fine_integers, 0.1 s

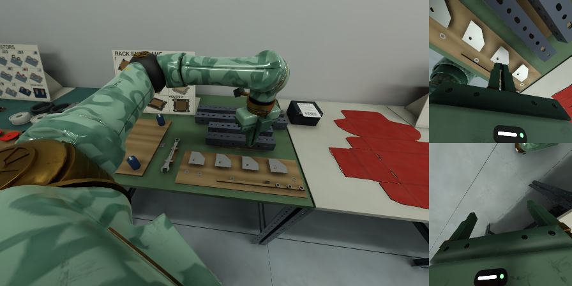R 342 -457 207, 0 -1 -100, 0 100 -1, 110. L 502 189 119, 1 0 -100, 88 -48 1, 6. Base. Head 42 46. Camera 179 54 448, 51 47 -72, 67 -74 0
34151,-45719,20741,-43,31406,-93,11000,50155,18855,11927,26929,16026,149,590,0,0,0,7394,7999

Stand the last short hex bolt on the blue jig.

34154,-45721,20745,-41,31406,-115,11000,49131,24624,11878,26578,16774,118,0,5,-5,0,7367,7995
